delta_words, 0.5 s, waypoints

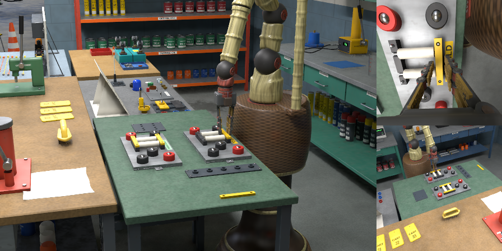R 164 781 2347, 0 100 1, 97 0 26, 28. Base. Camera 832, 0 31 95, 100 0 0

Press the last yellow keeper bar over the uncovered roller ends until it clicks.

R up 21 near 8 cw 1 open 10 B500500500
